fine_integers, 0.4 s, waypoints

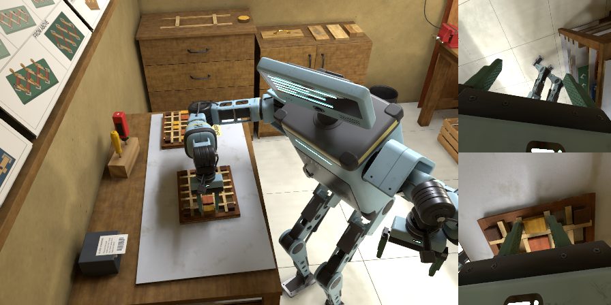R 499 -162 56, 9 16 -98, 89 -46 0, 48. L 299 440 249, 0 -1 -100, 47 -88 1, 110. Base. Camera 956 653 1057, -44 -64 -63, -81 58 -3
49941,-16170,5597,-26009,-15747,-2415,4792,29931,43995,24939,30422,7603,4,11000,0,0,0

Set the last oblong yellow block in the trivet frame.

49941,-16169,6196,-26010,-15746,-2408,4592,29934,44000,24940,30423,7604,4,11000,-7,1,-2
